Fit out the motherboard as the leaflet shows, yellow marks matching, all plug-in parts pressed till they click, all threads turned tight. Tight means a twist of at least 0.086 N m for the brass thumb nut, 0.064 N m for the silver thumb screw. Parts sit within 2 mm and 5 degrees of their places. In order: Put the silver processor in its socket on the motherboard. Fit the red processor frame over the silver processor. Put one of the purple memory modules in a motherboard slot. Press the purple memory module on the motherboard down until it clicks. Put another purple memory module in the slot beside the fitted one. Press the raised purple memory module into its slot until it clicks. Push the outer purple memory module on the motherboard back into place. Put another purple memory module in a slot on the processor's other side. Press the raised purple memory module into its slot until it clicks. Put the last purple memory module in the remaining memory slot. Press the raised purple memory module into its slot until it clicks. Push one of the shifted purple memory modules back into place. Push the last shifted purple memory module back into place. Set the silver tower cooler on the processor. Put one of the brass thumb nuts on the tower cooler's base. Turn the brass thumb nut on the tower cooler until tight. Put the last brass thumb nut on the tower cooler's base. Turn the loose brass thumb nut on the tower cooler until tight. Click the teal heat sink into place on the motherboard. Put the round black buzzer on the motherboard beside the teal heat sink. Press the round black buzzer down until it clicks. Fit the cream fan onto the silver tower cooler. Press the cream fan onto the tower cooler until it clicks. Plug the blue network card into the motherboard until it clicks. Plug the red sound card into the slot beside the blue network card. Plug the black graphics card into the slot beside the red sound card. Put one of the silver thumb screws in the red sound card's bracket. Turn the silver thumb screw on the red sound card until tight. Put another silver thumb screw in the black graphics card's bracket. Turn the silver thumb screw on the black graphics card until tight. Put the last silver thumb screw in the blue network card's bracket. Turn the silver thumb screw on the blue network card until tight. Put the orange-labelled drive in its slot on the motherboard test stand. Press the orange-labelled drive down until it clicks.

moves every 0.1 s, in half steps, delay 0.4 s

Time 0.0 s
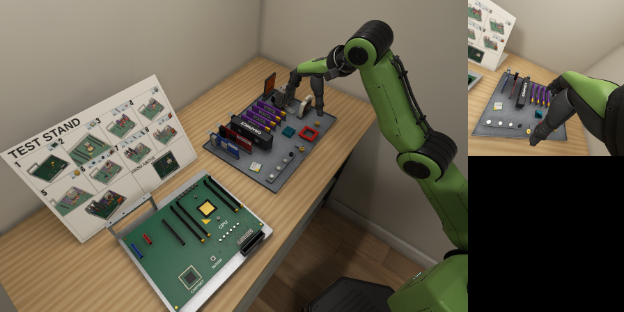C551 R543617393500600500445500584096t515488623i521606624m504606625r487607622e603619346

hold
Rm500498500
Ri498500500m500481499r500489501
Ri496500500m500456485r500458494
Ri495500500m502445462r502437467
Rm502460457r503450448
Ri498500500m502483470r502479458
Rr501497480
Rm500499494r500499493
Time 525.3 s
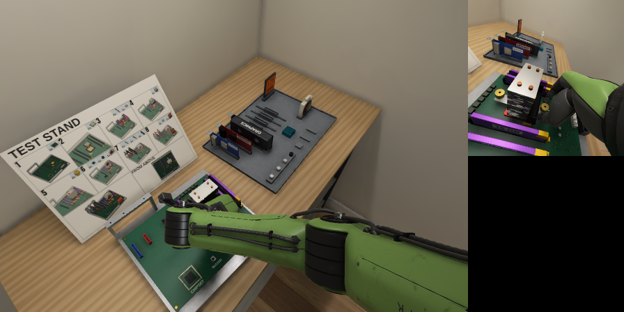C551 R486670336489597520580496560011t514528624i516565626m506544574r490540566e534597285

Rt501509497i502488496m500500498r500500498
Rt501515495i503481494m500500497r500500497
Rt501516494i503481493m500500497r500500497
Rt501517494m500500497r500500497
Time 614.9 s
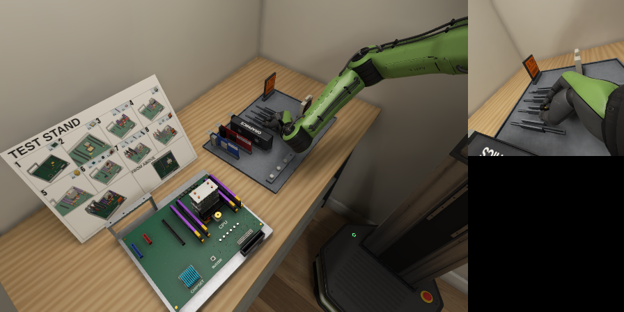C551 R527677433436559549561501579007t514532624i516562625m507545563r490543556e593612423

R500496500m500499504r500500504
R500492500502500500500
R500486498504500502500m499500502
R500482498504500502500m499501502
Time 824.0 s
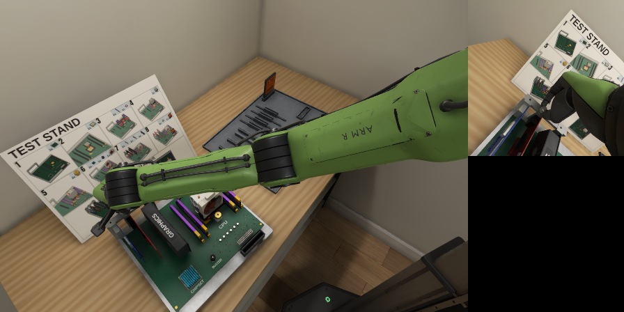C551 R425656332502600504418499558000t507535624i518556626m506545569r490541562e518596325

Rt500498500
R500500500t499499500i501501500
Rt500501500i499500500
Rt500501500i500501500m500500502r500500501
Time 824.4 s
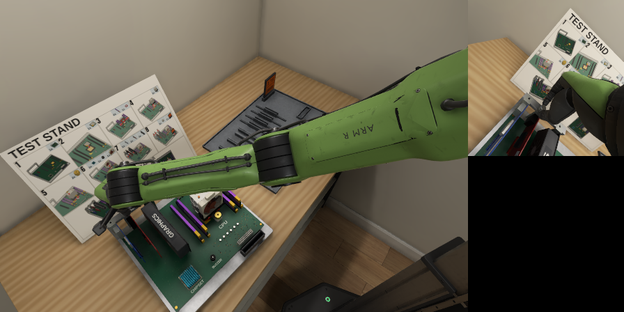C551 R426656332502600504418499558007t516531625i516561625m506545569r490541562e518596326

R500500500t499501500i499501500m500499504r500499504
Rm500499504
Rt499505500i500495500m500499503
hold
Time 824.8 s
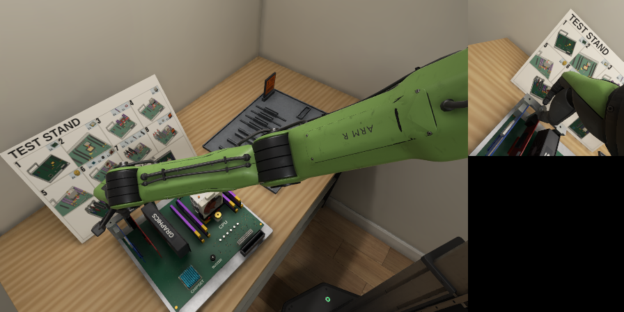C551 R425656332502600504418499558009t516529624i516562625m506545569r490541562e518596325

Rt500505500i500494500
Rt500500499i500494500
Rt501507498i501494498m500500499r500500499
Rt501513496i502488495m500500497r500500497
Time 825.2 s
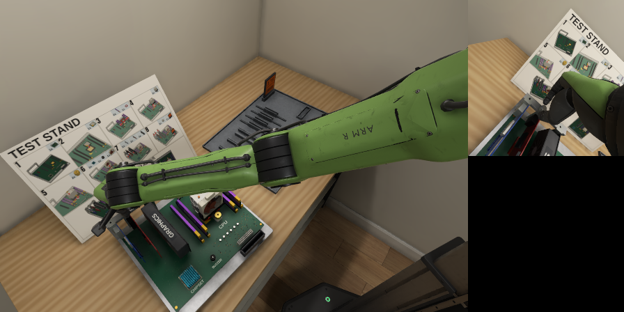C551 R425656332502600504418499558007t515531625i515562626m506544574r490540566e518596325

Rt502520493i503484492
Rm500500497r500500497
Ri503484494m500500497r500500497
Rt502518494m500500497r500500497
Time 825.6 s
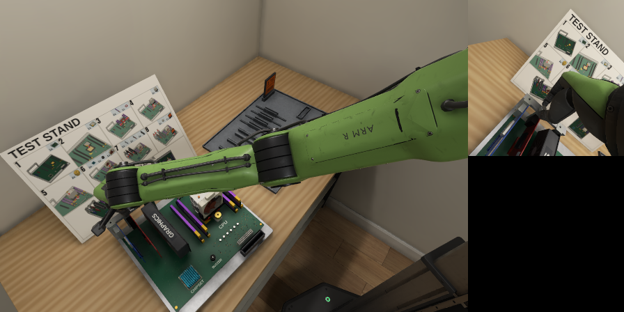C551 R425656332502600504418499558003t515532624i516558626m506544574r490540566e518596325

Rm500500497r500500497
hold
Rm500500497r500501497
hold
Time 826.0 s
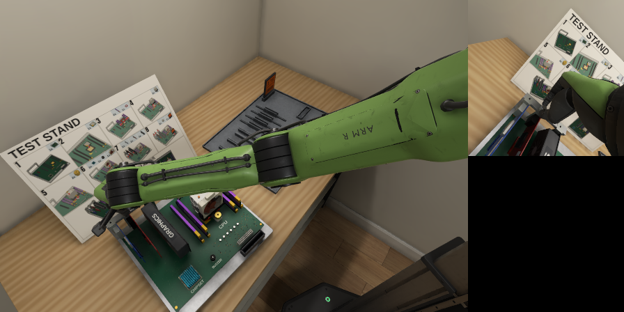C551 R425656332502600504418499558001t515534624i516557625m506544571r490540563e518596325

Rm500500497r500501498
hold
Rm500501498r500501499
hold
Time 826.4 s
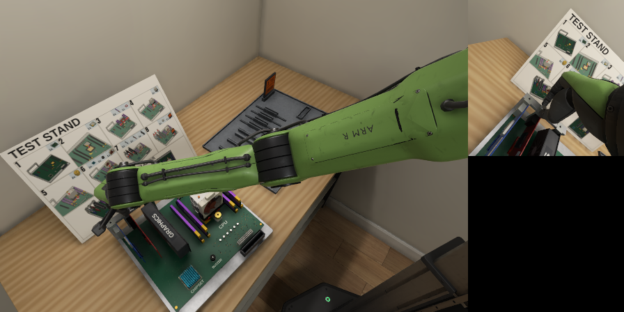C551 R425656332502600504418499558001t515534624i517557625m506544567r490541559e518596326

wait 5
Rt502512496i502488496m500500501r500500501
Rt500498500i501502500m500500502r500499502
Rt499495500i501505500m500500503
Rt495497500i504503500r500499502
Rt491501500i507500500m500500502r500500502
Rt489505500i509496500m500500502r500500502
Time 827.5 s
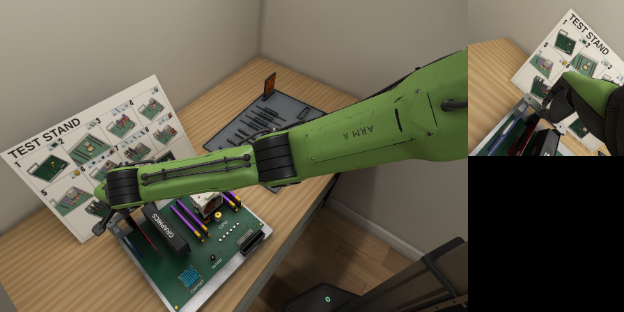C551 R425656332502600504418499558002t515534624i517557626m506545564r490542556e518596326

Rt493507500i507494500r500500502
Rt500508500i501492499m500500502
Rt509512498i495487496r500500501
Rt513515497i492484494
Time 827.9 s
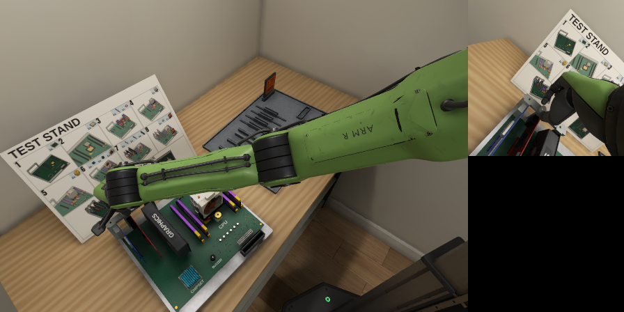C551 R425656332502600504418499558007t510530624i521561626m506545567r490541559e518596326

Rt515510498i494489496r500500501
Ri496489496
Rt515511497i498490496m500500501
Rt515512496i498489495
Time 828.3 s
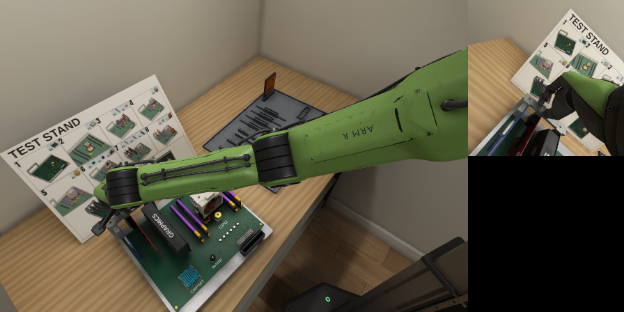C551 R425656332502600504418499558000t505538624i526552625m506545569r490541561e518596325

Rt515513496i497488494
Rt515514495i497487493
Rt515515495
hold
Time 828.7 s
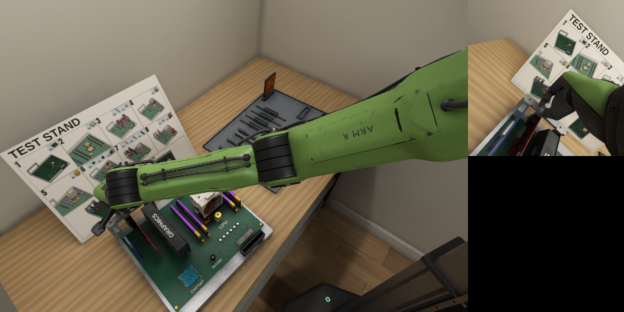C551 R425656332502600504418499558000t506537624i523553626m506545570r490541562e518596325

Rt516516494
R504498502t507497501i499503501
Rt506494501i499506501
Rt506494501i500507501r500500501
Rt501497500i503503500
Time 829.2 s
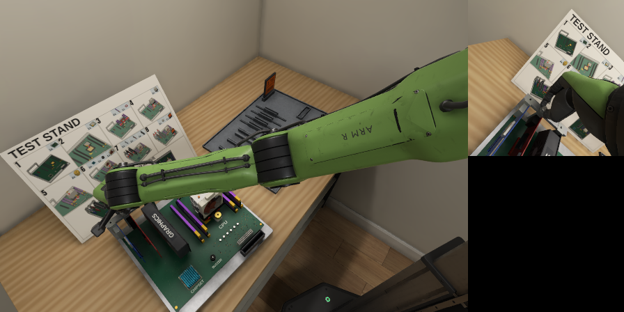C551 R425656332502600504418499557000t505537624i520554625m506545570r490541562e518596325

Rt495500500i505500500
Rt493504500i507496500
Rt493506500i506495500
Rt498507500i502494499
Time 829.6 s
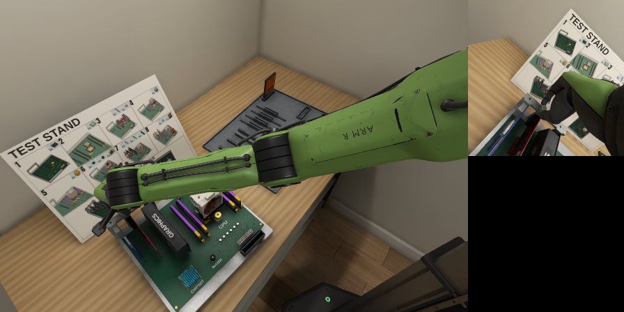C551 R425656332502600504418499558006t511532624i519560626m506545570r490541562e518596326

Rt506510499i497490497
Rt512514497i493485494
Rt513514497i493484494
Rt513507499i495489496
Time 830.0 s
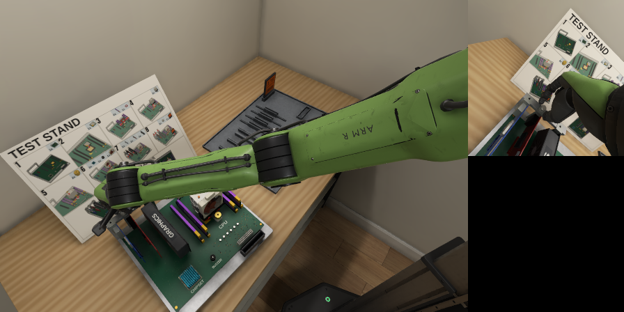C551 R425656332502600504418499558002t504534624i527557626m506545570r490541563e518596326

Rt514507498
Ri497489495
Rt514509497
Rt513510497i496488494
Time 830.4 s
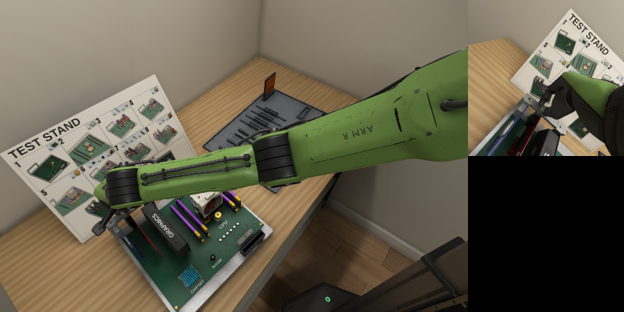C551 R425656332502600504418499558000t507541624i524553625m506545570r490541563e518596326

hold
Rt514511496
Ri499488495
hold
Rt508509497i500490495
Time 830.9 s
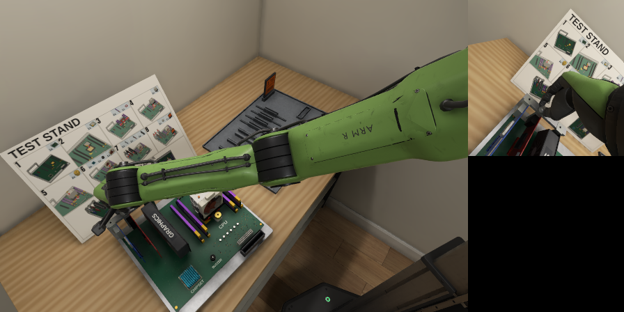C551 R425656332502600504418499558000t507540624i522553625m506545570r490541563e518596326

Rt503499500i501500499
Rt501493501i503506500
Rt502493501i501506500
Rt504493501i499505500
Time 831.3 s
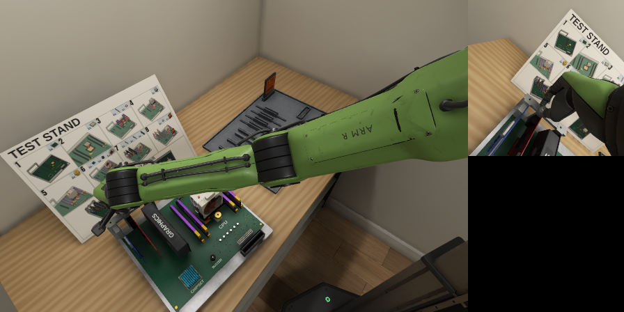C551 R425656332502600504418499558000t507539623i521554625m506545570r490541563e518596325

Rt505496500i496503500
Rt506497500i495502500
Rt499500500i501500500
Rt501501500i498501500m500499502r500499501
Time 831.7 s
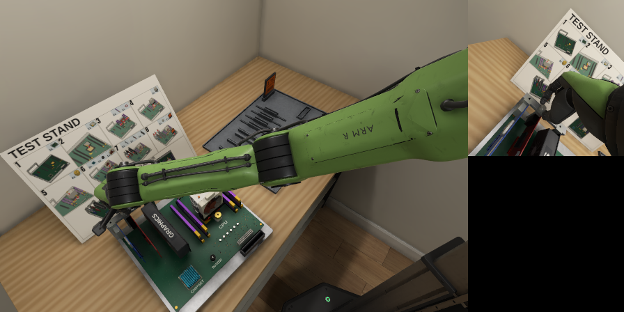C551 R425656332502600504418499558004t508533624i523560625m506545570r490541563e518596326

Rt502501500i496501500m500499504r500499503
Rr500499503
R500482504504496502500t502496500i498505500
R501454514512490507500i499505500
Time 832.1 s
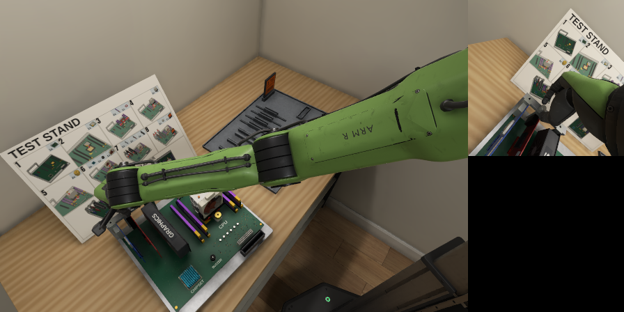C551 R425656332502600504418499558008t512530624i520562625m506545570r490541563e518596326

R507446522515482511500
R513464529517474511500
R514484533519470511500
R514492537520470509500
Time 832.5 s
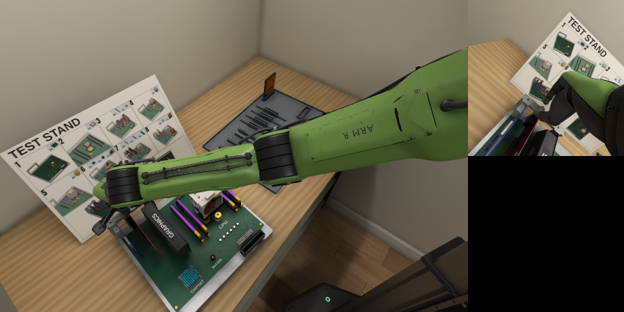C551 R425654333501600506417497556011t515529624i516565625m506544574r490540566e518596326

R518496539520470507500
R524500541522470505500
R528502545522470505500
R532506552522470503500
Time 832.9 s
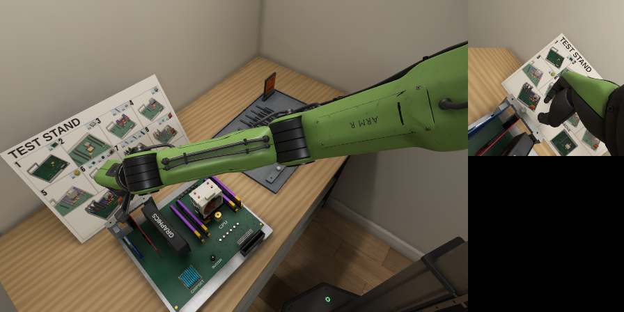C551 R427647339492598518410485541014t515527624i515567625m506544574r490540566e526595337

R535510556522470501500
R539514562520470497500
R545518568520470495500
R550522575520470493500
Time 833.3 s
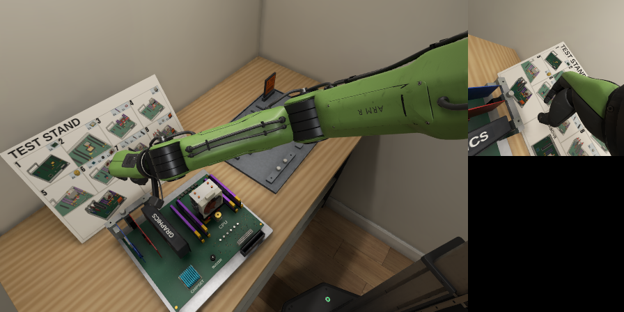C551 R432646350481593531404476514014t515527624i515567625m506544574r490540566e534592348

R558524579517470489500
R564524579515472487500
R568526575511472485500
R573526572507474484500
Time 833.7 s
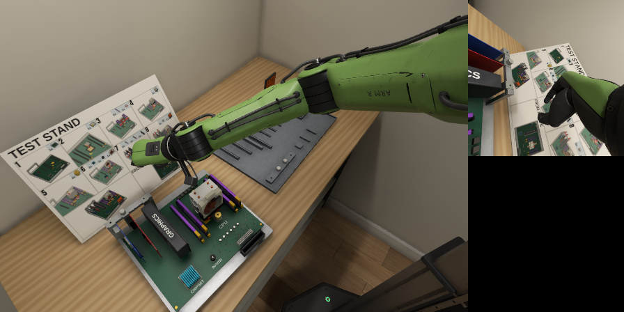C551 R440649364475588540403478488014t515527624i515567625m506544574r490540566e541583360

R581526564501476482500
R587526554497478480500
R594526543493478480500
R597524531489480479500
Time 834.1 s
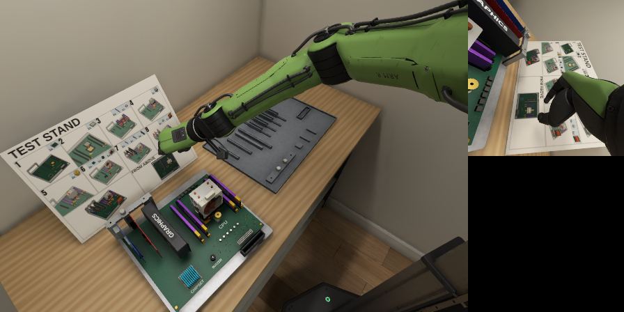C551 R454655381474586543407489466014t515527624i515567625m506544574r490540566e546572369

R599524521485484479500
R602522511483486481500
R602518501479488481500
R604514493477488481500
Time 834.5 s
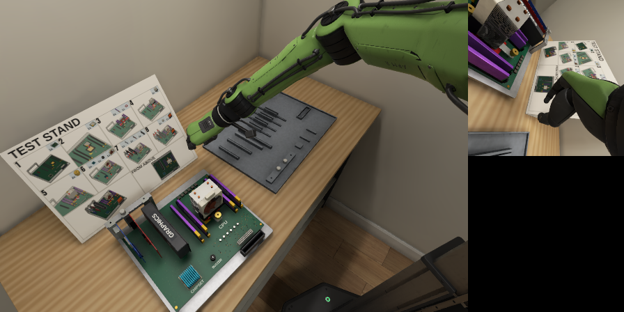C551 R473661391480591537413501451014t515527624i515567625m506544574r490540566e549563374

R603510485477490481500
R603508479477492483500
R599504475475494485500
R600500471475494485500
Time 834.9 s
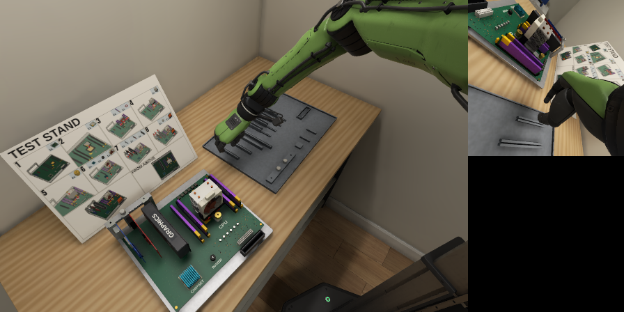C551 R492665393488596524418505443014t515527624i515567625m506544574r490540566e554560376

R594506468479498489500
R584520468486504495500
R561522475494506498500
R531512487
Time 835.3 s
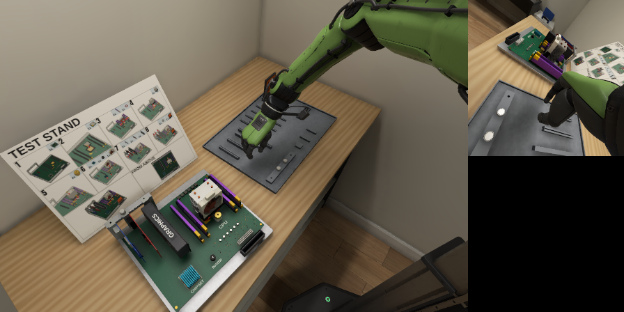C551 R517667388500600505423503436014t515527624i515567625m506544574r490540566e561558377

R506502496500500500500
hold
hold
hold
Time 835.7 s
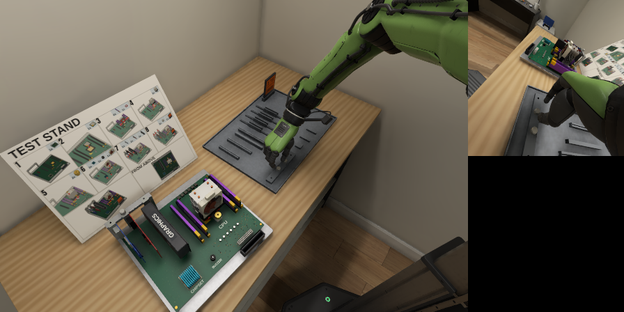C551 R532671382504600496422500438014t515527624i515567625m506544574r490540566e570560377

R500510498502504502500
R500520498504508504500
R500522498506506506500
R502518498506502504500
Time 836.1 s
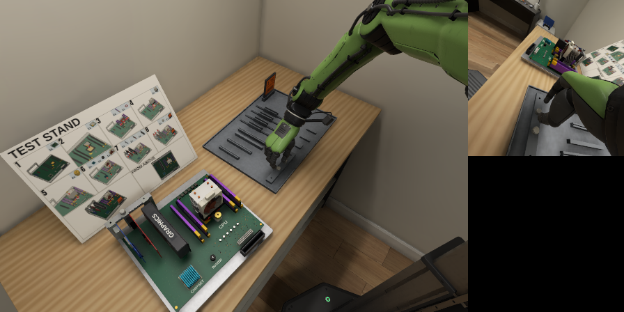C551 R532671382504600496422500437014t515527624i515567625m506544574r490540566e570560377

R500516500506500504500
R502514498506500504500
R500510498
R500506498502500502500
